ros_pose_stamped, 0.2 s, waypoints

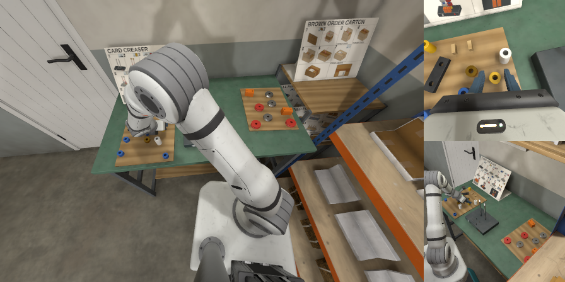R 437 468 52, 64 3 -77, 6 -100 1, 43. Base. Camera -8 156 646, 53 5 -85, 9 -100 0
pose: {position: {x: 0.4365, y: 0.4684, z: 0.0519}, orientation: {x: -0.940, y: -0.029, z: -0.340, w: 0.005}}
gripper: {position: 0.0430}
base: {forward: 0.0000, left: 0.0000, turn_left: 0.000}

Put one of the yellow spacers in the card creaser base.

pose: {position: {x: 0.4357, y: 0.4674, z: 0.0377}, orientation: {x: -0.940, y: -0.029, z: -0.340, w: 0.005}}
base: {forward: -0.0001, left: 0.0000, turn_left: 0.000}
